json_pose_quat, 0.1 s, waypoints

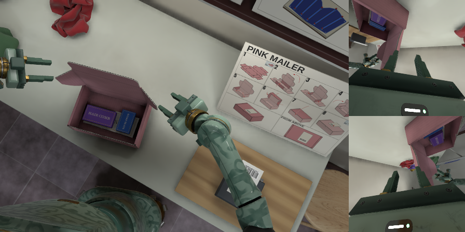R 485 -228 190, 45 68 -57, -83 56 2, 45. L 527 168 193, 30 -76 -58, 93 37 0, 45. Base. Camera 214 -305 1135, 24 5 -97, 17 -99 -1
{"right": {"position": [0.485, -0.228, 0.190], "rotation": [0.406, -0.412, 0.784, 0.223], "gripper": 0.045}, "left": {"position": [0.527, 0.168, 0.193], "rotation": [0.377, 0.501, 0.735, -0.256], "gripper": 0.045}, "base": [0.000, 0.000, 0.000]}

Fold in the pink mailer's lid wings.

{"right": {"position": [0.495, -0.235, 0.188], "rotation": [0.399, -0.445, 0.766, 0.238]}, "left": {"position": [0.538, 0.173, 0.190], "rotation": [0.368, 0.531, 0.713, -0.272]}}
